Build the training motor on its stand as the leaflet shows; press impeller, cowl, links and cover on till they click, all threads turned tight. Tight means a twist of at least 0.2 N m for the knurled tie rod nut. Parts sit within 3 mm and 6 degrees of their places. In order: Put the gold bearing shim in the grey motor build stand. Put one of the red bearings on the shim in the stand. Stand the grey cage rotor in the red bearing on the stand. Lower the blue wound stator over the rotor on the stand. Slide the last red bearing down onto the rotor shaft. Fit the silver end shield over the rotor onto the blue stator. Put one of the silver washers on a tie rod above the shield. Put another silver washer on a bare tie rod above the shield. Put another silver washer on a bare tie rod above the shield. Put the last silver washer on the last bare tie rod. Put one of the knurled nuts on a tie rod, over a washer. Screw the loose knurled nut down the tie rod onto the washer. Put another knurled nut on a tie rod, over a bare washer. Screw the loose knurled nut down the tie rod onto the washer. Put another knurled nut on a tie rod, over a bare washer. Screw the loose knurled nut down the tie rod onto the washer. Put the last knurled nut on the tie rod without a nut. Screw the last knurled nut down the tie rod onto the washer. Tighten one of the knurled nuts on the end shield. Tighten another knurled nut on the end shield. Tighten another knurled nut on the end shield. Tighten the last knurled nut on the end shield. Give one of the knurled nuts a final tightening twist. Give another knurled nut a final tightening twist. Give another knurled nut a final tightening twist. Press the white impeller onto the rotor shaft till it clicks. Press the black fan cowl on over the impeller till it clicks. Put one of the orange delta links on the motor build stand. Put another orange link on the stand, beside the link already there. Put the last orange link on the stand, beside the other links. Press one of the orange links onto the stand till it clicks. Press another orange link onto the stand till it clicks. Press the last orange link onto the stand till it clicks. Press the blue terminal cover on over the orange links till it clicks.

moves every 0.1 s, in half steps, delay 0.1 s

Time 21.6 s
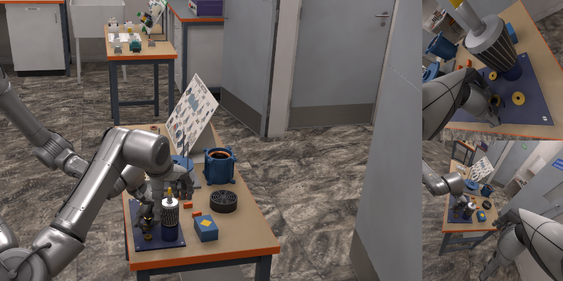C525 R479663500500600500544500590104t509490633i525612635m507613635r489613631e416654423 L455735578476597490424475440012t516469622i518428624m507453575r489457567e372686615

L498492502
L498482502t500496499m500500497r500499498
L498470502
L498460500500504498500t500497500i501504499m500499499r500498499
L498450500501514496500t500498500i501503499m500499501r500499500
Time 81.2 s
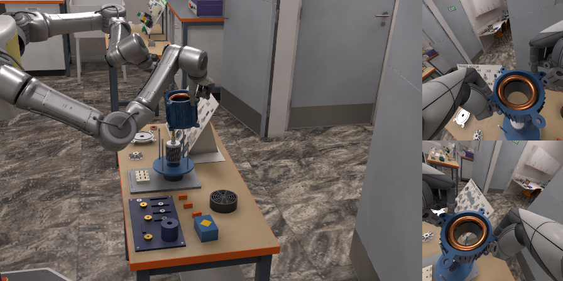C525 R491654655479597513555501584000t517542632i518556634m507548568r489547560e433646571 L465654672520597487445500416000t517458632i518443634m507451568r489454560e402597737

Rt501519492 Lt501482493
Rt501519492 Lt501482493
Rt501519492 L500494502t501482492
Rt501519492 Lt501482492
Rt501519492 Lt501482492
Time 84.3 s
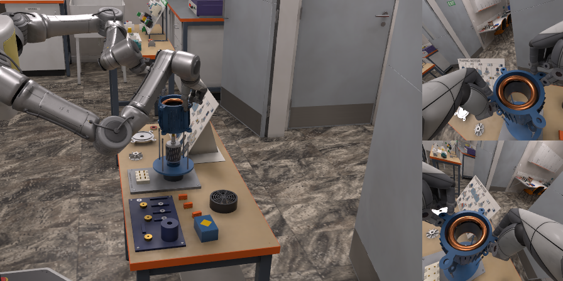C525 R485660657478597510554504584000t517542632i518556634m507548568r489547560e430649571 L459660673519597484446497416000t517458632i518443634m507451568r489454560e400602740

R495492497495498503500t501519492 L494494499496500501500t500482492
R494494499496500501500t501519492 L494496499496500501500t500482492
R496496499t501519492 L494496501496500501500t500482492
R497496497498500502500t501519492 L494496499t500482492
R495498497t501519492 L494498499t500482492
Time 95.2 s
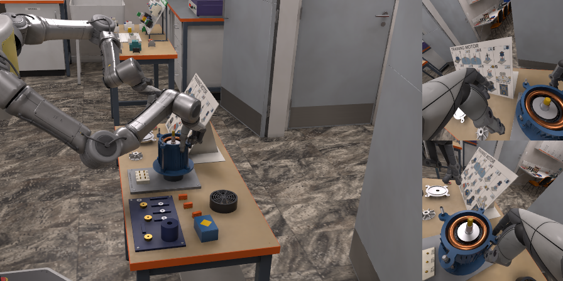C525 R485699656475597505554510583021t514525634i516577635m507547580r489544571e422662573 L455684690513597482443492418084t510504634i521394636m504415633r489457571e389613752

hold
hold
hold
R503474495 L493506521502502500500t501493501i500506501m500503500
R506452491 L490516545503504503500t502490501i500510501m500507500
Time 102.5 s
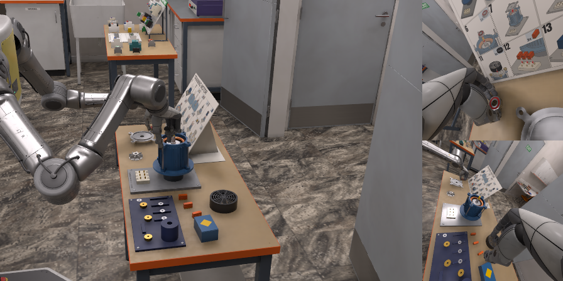C525 R470662591500600500545500590021t514525634i516577635m507547580r489544571e406658516 L440735784500600500426500433031t514474634i525428635m507428636r489457571e338682736

Lt500498500i500501500m500502499
Lt501492499i500502499m500505499r500500499
Lt501488498i499503499m500506498r500500497
Lt501491498m500505499
Lt501491498i499504499m499505498r500500497
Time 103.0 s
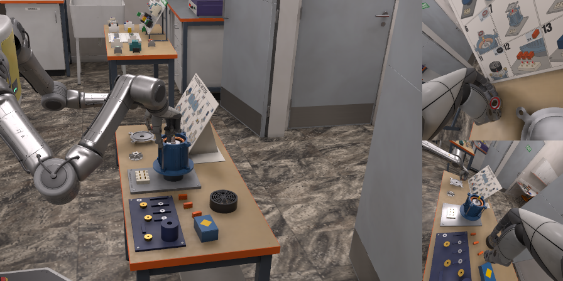C525 R470662591500600500545500590021t514525634i516577635m507547580r489544571e406658516 L440735784500600500426500433028t515473634i525429635m507429635r489457569e338682736

Lt501491498r500500497
Lt501490498m500506498r500500497
Lt501490498i500505499r500499497
Lt500490498r500499497
L498496498t500489498r500499497
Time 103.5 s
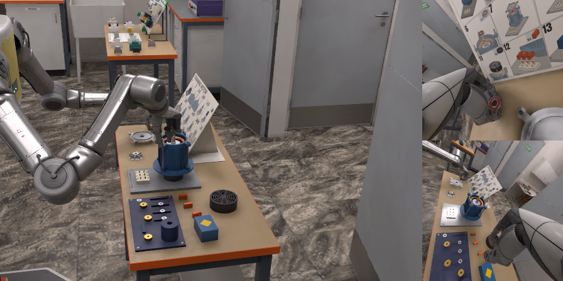C525 R470662591500600500545500590021t514525634i516577635m507547580r489544571e406658516 L440735784500600500426500433028t515473634i526429635m507429635r489456564e338682736

L498484500t501489497r500499497
L500468498t501489497i499505498
L503458484500504500500t501488497r500499499
L507456467500512500500t501488498r500498499
L512458445500522500500t501488498m499506498
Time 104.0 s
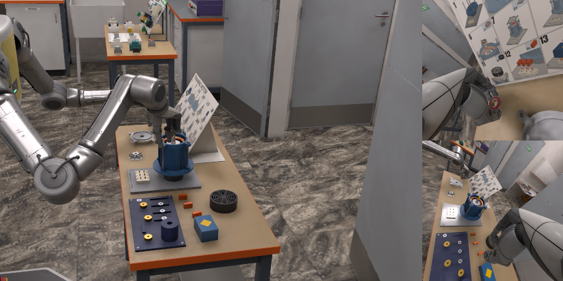C525 R470662591500600500545500590021t514525634i516577635m507547580r489544571e406658516 L441729782500600500424500435028t515473634i526430635m507429635r489454561e338682737

L518458426500530500500t501487497m499507497
L521458414500534500500t501487497i499506499
L522458407498538500500t501487497
L523458405498538500500t501487497
L524456407498538502500t501487497
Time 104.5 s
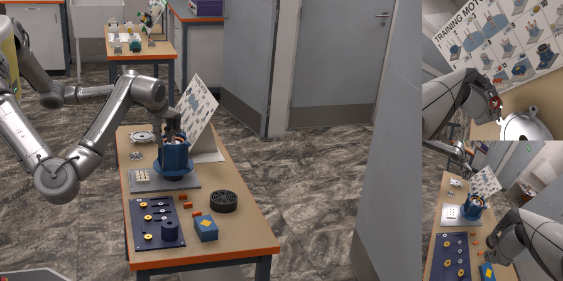C525 R470662591499600500545500590021t514525634i516577635m507547580r489544571e406658516 L446718761500600501408501460027t515473634i526430635m506429635r489453560e336681738

L524456407498538502500t501487497
L524456407498538500500t500487497
L523456405498538500500t500487497
L523454405498538500500t500487497
L525454405498538500500t500487497
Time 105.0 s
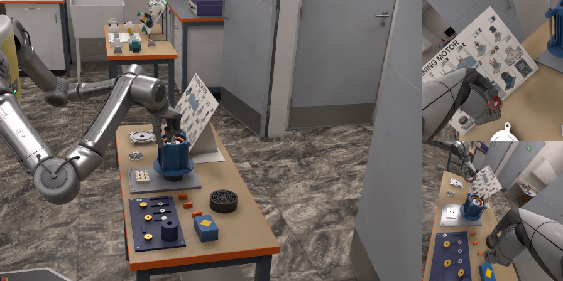C525 R470662591500600500545500590021t514525634i516577635m507547580r489544571e406658516 L453707736500600501400500493027t515473634i526430635m506429635r489453560e342679739

L524456407498538500500t500487497m501506498
L524456407498538502500t500487497
L523456405498538502500t500487497m500506498
L524456407498538500500t500487497
L524454407498538500500t500487497
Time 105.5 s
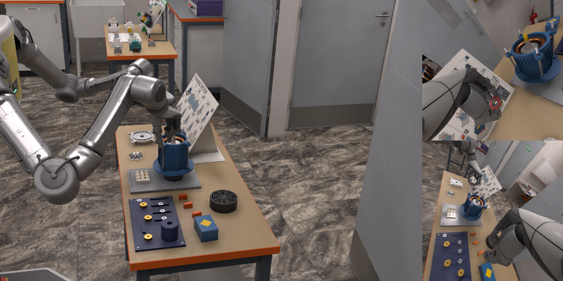C525 R470662591500600500545500590021t514525634i516577635m507547580r489544571e406658516 L459696711500600500404499528027t515473634i526430635m507429635r489453560e354674739

L522454407498538500500t500487497
L522454407500538500500t500487497
L524456407498536500500t500487497i498507498
L524456407498536500500t500487497
L522456409498536500500t500487497
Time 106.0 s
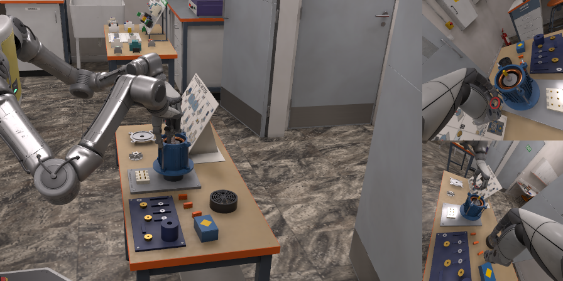C525 R470662590500600500545500590021t514525634i516577635m507547580r489544571e406658516 L466684686500600500419500559027t515473634i525430635m507429635r489453560e371667735

L521458412500536500500t500487497
L516468426498530500500t500487497
L512482443498524500500t500487497
L506508464498514500500t500487497
L501528484500506500500t500487497
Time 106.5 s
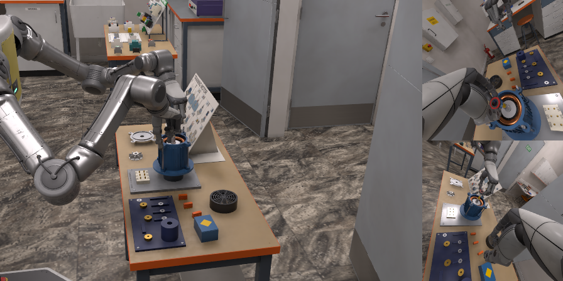C525 R470663590500600500545500590021t514525634i516577635m507547580r489544571e406658516 L472677666500600500439500579027t515473634i525430635m507429635r489453560e386659726

L498522498t500487497
L498506502t500487497
Lt500487497
Lt500487497
Lt500487497
Lt499487497
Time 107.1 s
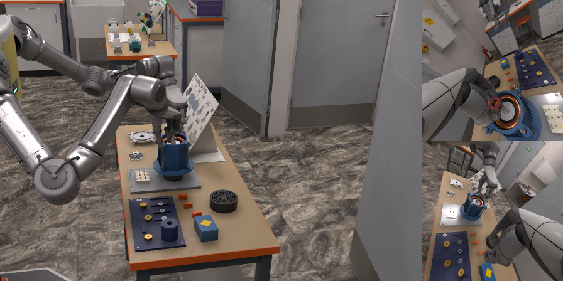C525 R470662590500600500545500590021t514525634i516577635m507547580r489544571e406658516 L472681665499600500440499580027t515473634i525430635m507429635r489453560e386660724

Lt499487497
Lt499487496
Lt499487496
Lt499487497
Lt499487497
Lt499487497
L497498503t499487497i499506498
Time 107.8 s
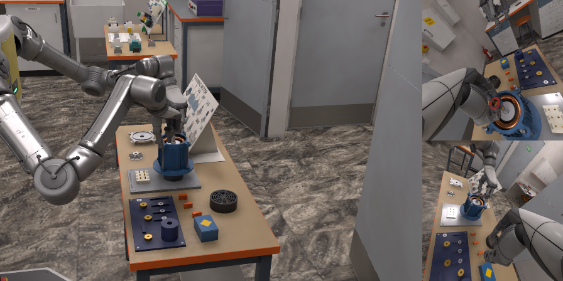C525 R470662590500600500545500590021t514525634i516577635m507547580r489544571e406658516 L472681665499600500440499580028t515473634i525430635m507429635r489453560e386660724

Lt499487497
Lt499486497
Lt499487497
Lt499487497
Lt499487497
L496500501500502498500t499487497
L496502501t499487497
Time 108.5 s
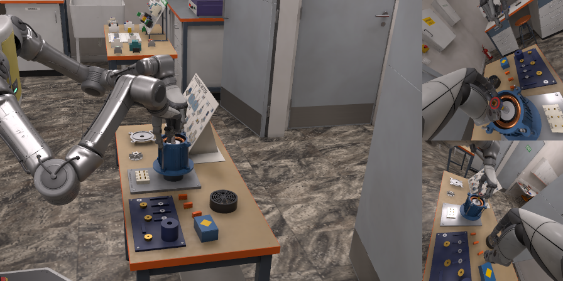C525 R470662590500600500545500590021t514525634i516577635m507547580r489544571e406658516 L472681665500600500440499580027t515473634i525430635m507429635r489453560e386660725

L496506501500500498500t498487497
L496508501t498487497
L496508501500500498500t498487497
L498508500t498487497
L498508500t498487497
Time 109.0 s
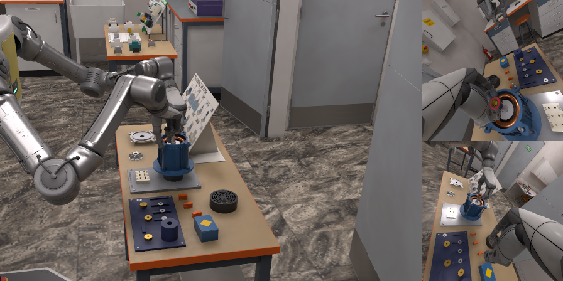C525 R470662590500600500545500590021t514525634i516577635m507547580r489544571e406658516 L472684665501600501440500580027t515473634i525430635m507429635r489453560e385662725

L498510502t498487497
L498510502t498487497
L496508501t498487497
L496508501t498487497
L498510502t498487497
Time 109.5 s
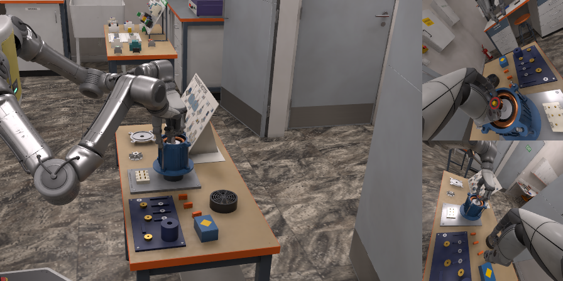C525 R470662590500600500545500590021t514525634i516577635m507547580r489544571e406658516 L472686665501600501440500580027t515473634i525430635m507429635r489453560e384663724

L498510502t498487497
L498508502t498487497
L498506502t498487497
Lt498487497m500505499
Lt498487497
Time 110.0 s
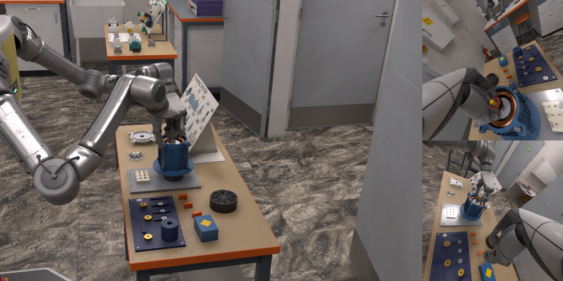C525 R470662590500600500545500590021t514525634i516577635m507547580r489544571e406658516 L472689665501600501440500580027t515473634i525430635m507429635r489453560e384664724

Lt497487497
Lt497487497
Lt499493499i500503499m500503499
L498500502t500499500i500500501m500500499
L498498502t500501500i500499500m500499500
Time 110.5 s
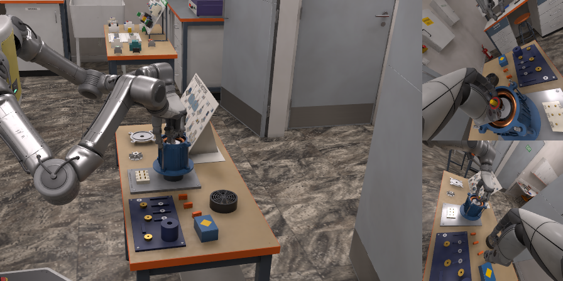C525 R470662590500600500545500590021t514525634i516577635m507547580r489544571e406658516 L472689665501600501440500580028t515474634i525429635m507429635r489453560e384664724

Lm500499500
L498494502t500501499i500499499m500499500
L497490503500500502500t500501500i500499500m500499500
L497484505t500503500i500497500m500497500
L495482505t500502500
L495486503498500502500t500501500i500497500m500496500r500501503
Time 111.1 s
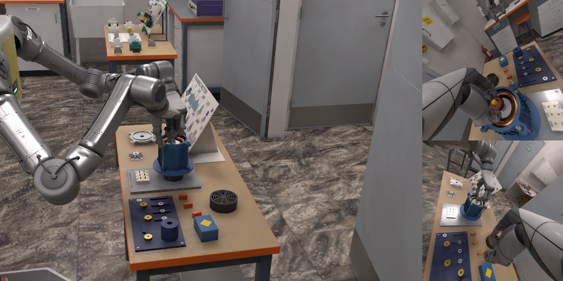C525 R470662590500600500545500590021t514525634i516577635m507547580r489544571e406658516 L472687665500600501440500580035t514477634i525426635m507426635r489453560e384663724

Lt500499500i500498500r500503506
L498498502500500500500i500498500r500503507
Lr500502507
Lt500497500i500503500m500504500r500501506
Lt501494501i500507501m500507500
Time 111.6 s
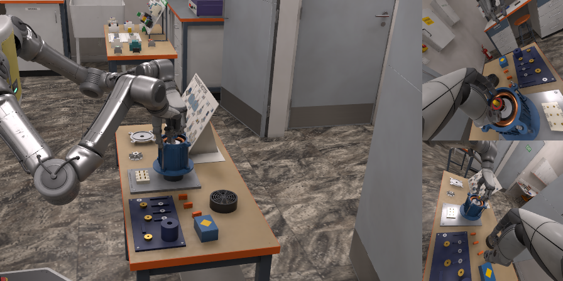C525 R470663590500600500545500590021t514525634i516577635m507547580r489544571e406658516 L471686665500600500440500580037t514476634i526423635m507423635r489457569e384662725

Lt501491501i500509501m500510500
Lt502490500i500505500m500505500
Lt501496500i500505500m500505500
Lm500501500
Lt501492497i499507498m500505498r500500499
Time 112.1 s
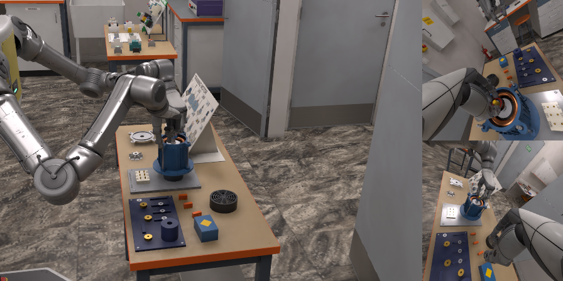C525 R470662590500600500545500590021t514525634i516577635m507547580r489544571e406658516 L471686665500600500440500580017t516466634i526433636m507433635r489457572e384662725

Lt500499500i500501499m500501500r500499500
L498500502t500497499i500502499m500502499r500500499
L498506502t500491497i499505498m500504498r500500498
L498510502t502481493i498510497m500509496r500500497
L498510502t501484494r500500497
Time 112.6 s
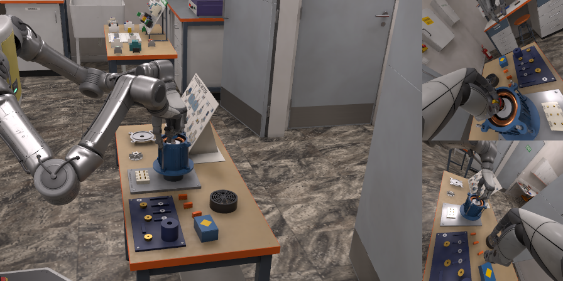C525 R470662590500600500545500590021t514525634i516577635m507547580r489544571e406658516 L471687666500600500440500580005t517459632i525439634m507438633r489457570e384662725

L498512500t500489496i499507498m500503499r500500497
L498516500t500491497i500505498m500501500r500500497
L498520502t499494498i500504499m500500501r500500497
L498522502t499496499i500502500m500498501r500499497
L498524502t499498500i500500501m500496502r500499497
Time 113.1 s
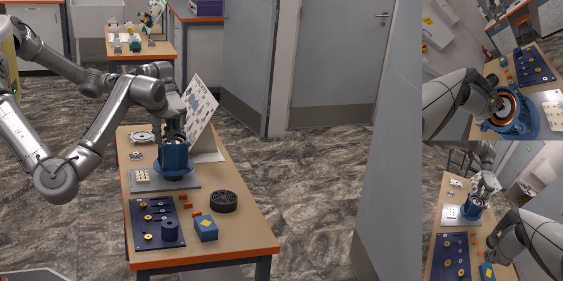C525 R469662590500600500545500590021t514525634i516577635m507547580r489544571e406658516 L471688665501600500440500580001t517458632i525441633m507441632r489456565e384663724

L498526502t499500500i500499501r500499497
L498530502t499501501i500498501r500499498
L498532502t499502501i500497502m500495503r500499500
L498532502r500500502
L498536502r500501503
